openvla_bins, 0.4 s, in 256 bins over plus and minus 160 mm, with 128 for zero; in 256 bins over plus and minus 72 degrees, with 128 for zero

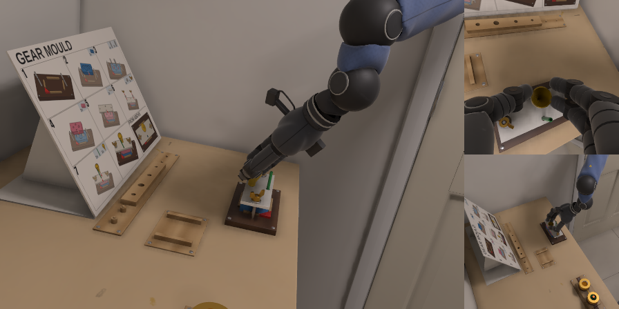R 43 23 839, -54 48 69, 55 -42 72, 24, tips 0 -25 177, 15 21 177, -15 24 179. Base. Camera 1243, 16 -91 -38

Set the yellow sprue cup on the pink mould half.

128 125 127 128 128 128 65 128 120 128 128 136 128 128 136 128 128 128 128
